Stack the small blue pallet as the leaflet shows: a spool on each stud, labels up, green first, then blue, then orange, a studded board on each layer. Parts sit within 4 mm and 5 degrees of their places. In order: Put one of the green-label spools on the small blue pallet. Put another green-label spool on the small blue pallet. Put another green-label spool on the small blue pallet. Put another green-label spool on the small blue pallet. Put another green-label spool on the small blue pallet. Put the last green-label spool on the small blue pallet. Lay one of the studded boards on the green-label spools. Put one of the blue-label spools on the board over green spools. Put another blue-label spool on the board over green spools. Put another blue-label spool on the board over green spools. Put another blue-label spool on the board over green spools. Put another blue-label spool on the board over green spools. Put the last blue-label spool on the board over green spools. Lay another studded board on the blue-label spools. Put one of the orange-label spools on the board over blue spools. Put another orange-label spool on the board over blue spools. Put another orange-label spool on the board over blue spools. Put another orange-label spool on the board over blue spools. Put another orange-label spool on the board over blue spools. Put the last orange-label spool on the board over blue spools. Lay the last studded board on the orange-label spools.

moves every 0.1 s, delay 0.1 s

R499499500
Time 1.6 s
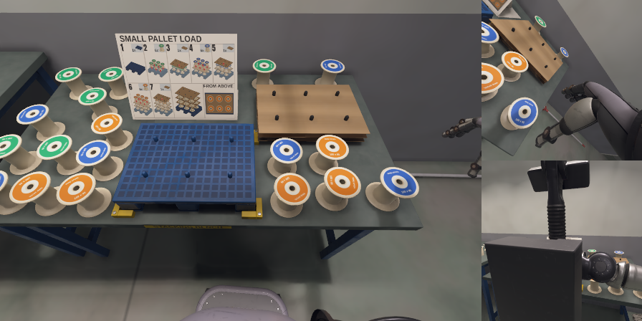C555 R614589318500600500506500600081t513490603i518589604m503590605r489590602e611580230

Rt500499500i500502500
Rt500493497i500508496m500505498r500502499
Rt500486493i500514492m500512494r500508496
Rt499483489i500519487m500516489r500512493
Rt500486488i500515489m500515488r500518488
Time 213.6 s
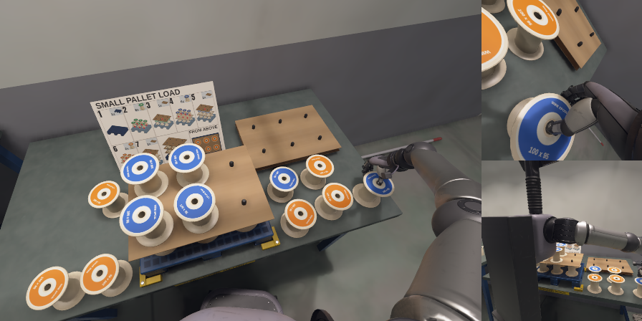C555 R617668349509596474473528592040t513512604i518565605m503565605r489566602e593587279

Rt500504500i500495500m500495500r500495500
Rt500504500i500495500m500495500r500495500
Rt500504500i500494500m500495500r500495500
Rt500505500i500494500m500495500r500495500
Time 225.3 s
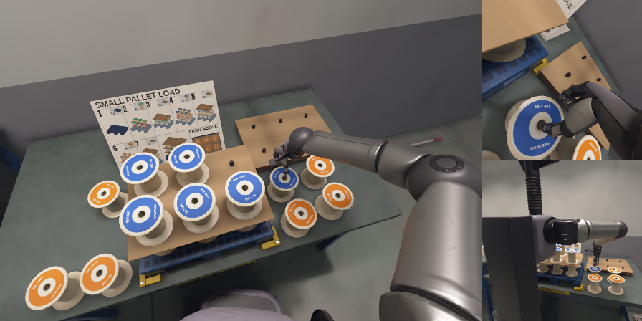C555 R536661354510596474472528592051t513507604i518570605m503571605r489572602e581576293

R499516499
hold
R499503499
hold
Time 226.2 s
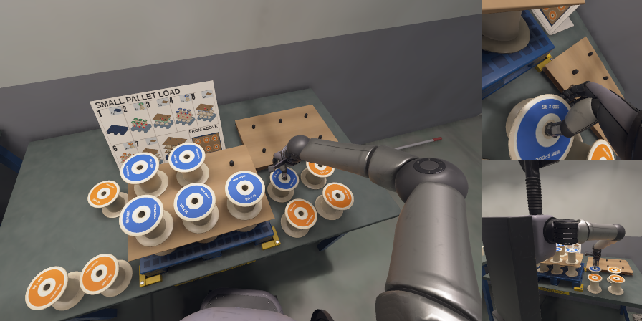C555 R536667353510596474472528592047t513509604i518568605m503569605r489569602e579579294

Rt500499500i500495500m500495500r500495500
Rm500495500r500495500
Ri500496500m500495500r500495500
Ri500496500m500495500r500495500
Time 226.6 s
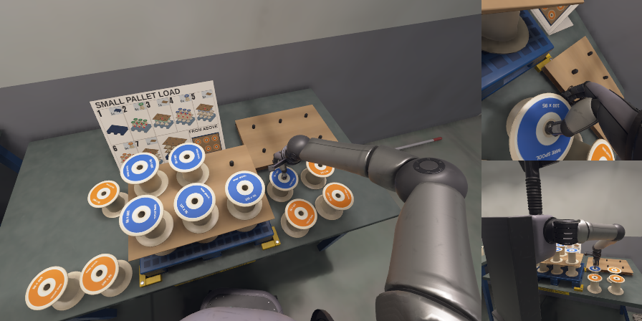C555 R536667354509596474473528592040t513510604i518562605m503562605r489563602e578579294

Ri500496500m500495500r500495500
Ri500497500m500495500r500495500
Ri500496500m500495500r500495500
Rm500495500r500495500
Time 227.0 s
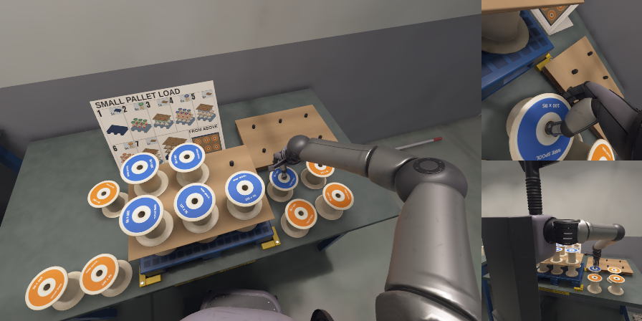C555 R536667354509596474473528592035t513509604i518557605m503556605r489557602e578579294

Ri500496500m500494500r500495500
Ri500496500m500494500r500495500
Rm500494499r500494500
Ri500496500m500494499r500494500
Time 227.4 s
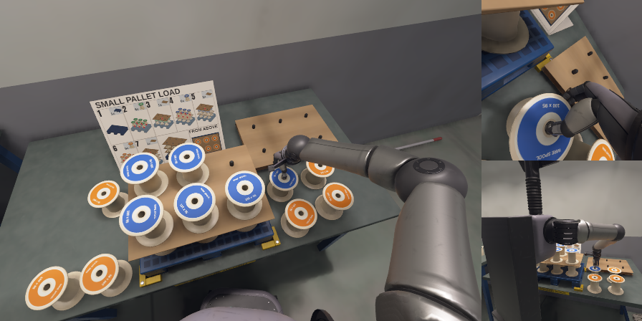C555 R536667354509596474473528592029t513509604i518553605m503549606r489551602e578579294

Ri500496500m500495500r500494500
Ri500496500m500496500r500494500
Ri500496500m500497500
Rt500509499i500499499m500500499
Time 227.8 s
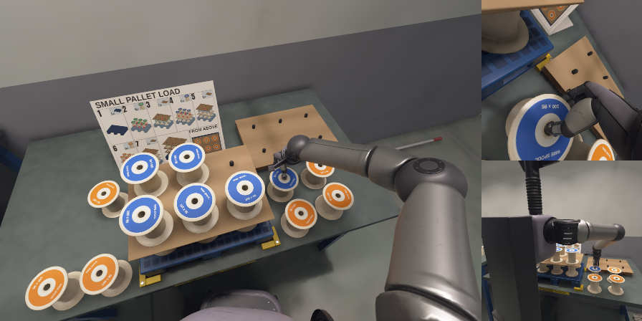C555 R536667354509596474473528592025t513509604i518549605m503544605r489544603e578579294

Rt501515499i499497499m500499499
Rt501517498i499495498m500499499
Ri499493497r501499499
R499495499t501515498i500490497m500495499r501496498
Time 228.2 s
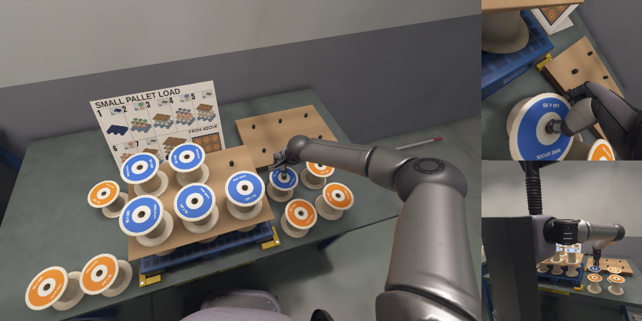C555 R536667354510596474473528592020t513514604i517549605m503543604r489542603e578579294

R499487499
R499475499r500498499e508490496
R499462499t501516497m501496498
R499450500t501518497r500501501
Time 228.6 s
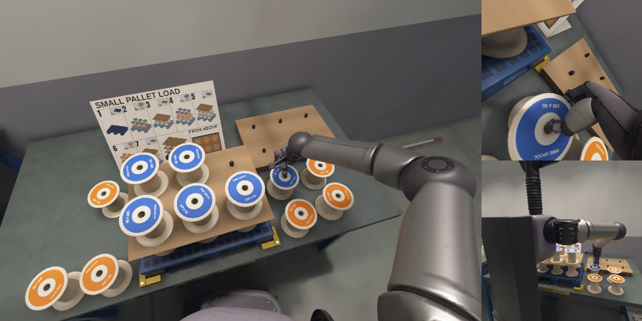C555 R536662353509596474473528592018t513513605i518546604m503542605r490540601e580577293

R498442499i499494498m501496497
R495437499499499499500t500517497m500495497e508471493
R492436499r500498499e505472494
R488437499e500473497
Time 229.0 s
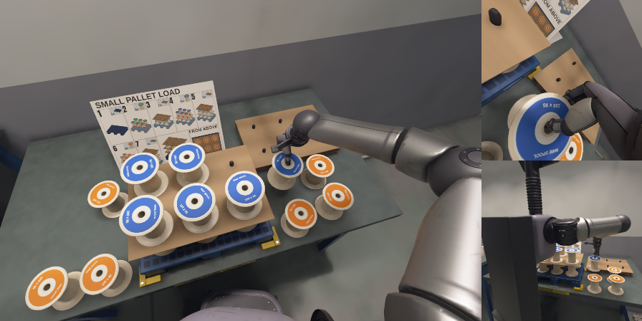C555 R535642354510596474473528592018t513514605i517546604m503543605r490541602e584568290

R482438500498500499500e494475501
R474441500
R465446500498500498500
R456455500
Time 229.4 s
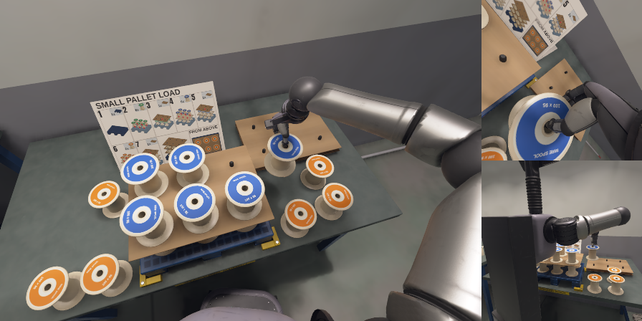C555 R530623354511596473473529592018t513514605i517546604m503543605r489540601e582559290

R447466500m501494497r500500501e465484516
R441481500499500499500e459492519
R438495500498500499500e454499520
R442506500
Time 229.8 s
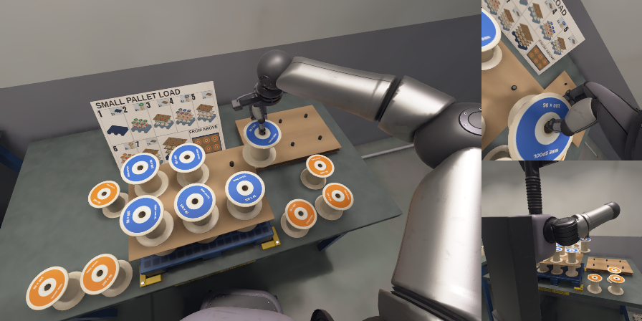C555 R510610354512595471473531591018t513514605i517546604m503543605r489541603e571552295

R449513499
R463516499
R477516499
R489513499
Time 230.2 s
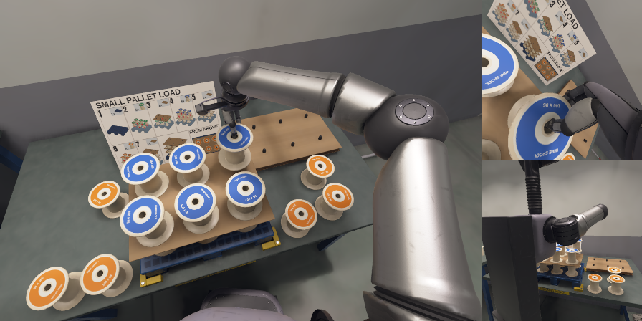C555 R494615354513594470473533591018t513514605i517546604m503543605r489541603e556554301

hold
hold
hold
hold
hold
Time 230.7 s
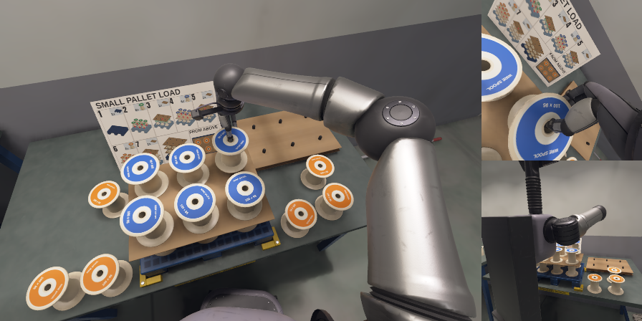C555 R492617354513595470473532591018t513514605i517546604m503543605r489540603e553555302

Rt499517497i500495498r500498499
hold
R500499499
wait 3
R500502498499500499500
R500505498498500499500
R499510498498500499500
R499512498498500499500
